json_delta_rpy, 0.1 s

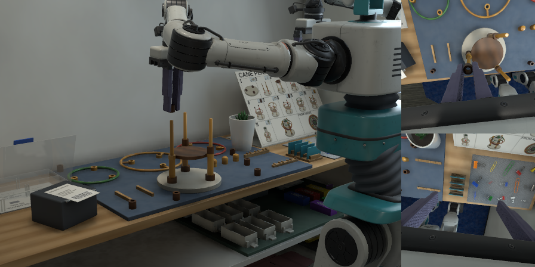R 435 -220 304, 0 0 -100, 0 -100 0, 128. L 408 388 249, 8 0 -100, 4 -100 0, 19. Base. Camera -804 1261 552, 75 -61 -25, -63 -78 0

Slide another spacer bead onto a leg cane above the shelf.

{"left": {"position": {"x": 0.1, "y": 0.3, "z": -6.7}, "grip": 0.00}}
